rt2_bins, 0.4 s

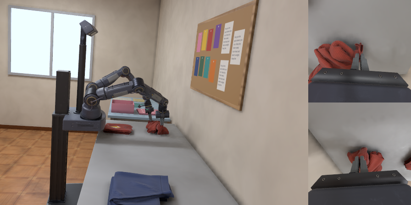R 652 -35 115, 16 36 -92, -98 14 -12, 4. L 618 228 80, 23 -18 -96, 47 88 -5, 4. Base. Camera 33 -2076 642, 25 95 -16, 97 -24 10

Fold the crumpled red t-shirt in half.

0 131 114 172 125 113 127 255 136 135 162 133 120 81 239 128 128 128
